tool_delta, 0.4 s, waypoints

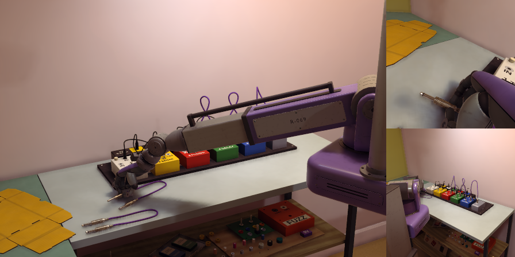R -256 792 1532, -22 91 -35, -74 8 67, 0, tips 18 36 104, 19 56 102, 7 32 73, -8 29 67, -17 31 59. Base. Camera 797, -1 34 94, 100 2 0

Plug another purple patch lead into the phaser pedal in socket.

R494485468498493497501t501508495i501494497m500500496r500500496l501500499 B500500500
